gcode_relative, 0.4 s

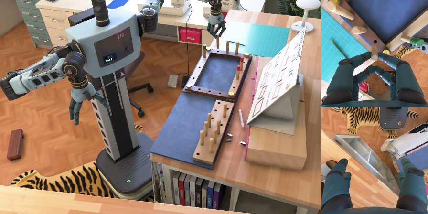R 401 -300 1218, 0 0 -100, 0 100 0, 112, tips 19 -66 131, 19 66 131, -19 66 131, -19 -66 131. L 172 623 1056, 1 4 -100, -27 -96 -4, 8, tips 18 12 130, 19 -12 130, -19 -5 128, -19 5 128. Base. Camera 1310 -572 2049, -61 40 -69, 62 78 -9

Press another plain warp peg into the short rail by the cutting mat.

T2 G91 G1 X6.2 Y-6.5 Z-3.2 A0.0 B0.0 C0.0 S0.0
